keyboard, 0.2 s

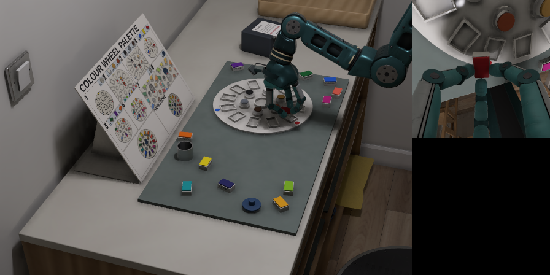R 204 1053 1585, 26 97 -2, 89 -23 39, 18, tips 0 -19 152, 19 11 152, -9 5 148. Base. Camera 1121, -1 58 81, 100 3 0

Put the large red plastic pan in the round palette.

> d6 f2 w15 k1 e8 x15
